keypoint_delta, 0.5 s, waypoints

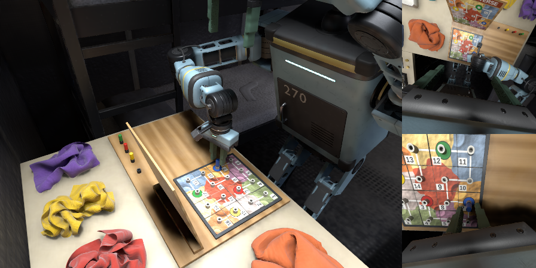R 59 573 618, 0 100 -1, -74 0 68, 28. L 62 159 558, 0 100 0, -54 0 84, 110. Base. Camera 637, 0 61 79, 100 -1 0

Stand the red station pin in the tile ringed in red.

R312485550501500501501500501 L500500500 B500500500
